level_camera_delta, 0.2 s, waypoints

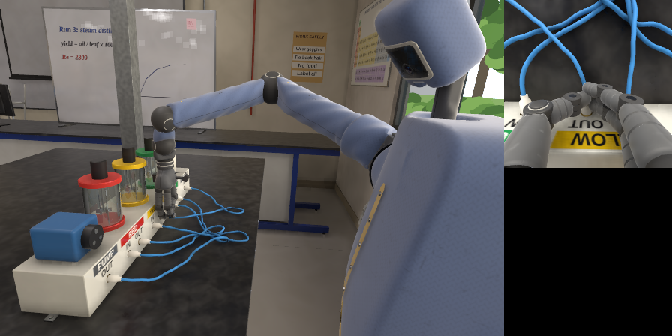R -294 486 1014, 3 100 0, -12 1 -99, 0, tips 0 -7 172, 15 0 176, -15 12 177. Base. Camera 1446, 1 28 96, 100 -4 0

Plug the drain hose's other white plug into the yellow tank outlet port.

R517503499500501498500t500519490i500483491m500480491 B500500500
